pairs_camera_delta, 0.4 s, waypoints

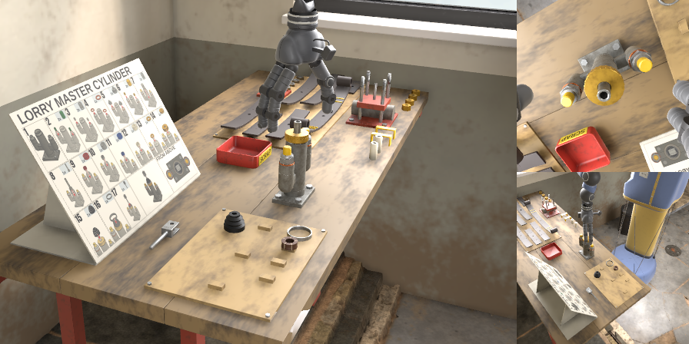R 84 -125 1338, -2 91 43, -79 25 -56, 141, tips 0 -83 177, 15 80 178, -15 81 178. Base. Camera 629, 2 -91 -41

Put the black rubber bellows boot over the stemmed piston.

position x=-16 y=-12 z=-27 rotation rx=+0.2 ry=-18.2 rz=-8.2 grip=-27 thumb thumb_x=+0 thumb_y=+12 thumb_z=+0 index index_x=+0 index_y=-18 index_z=+0 middle middle_x=+0 middle_y=-17 middle_z=+0
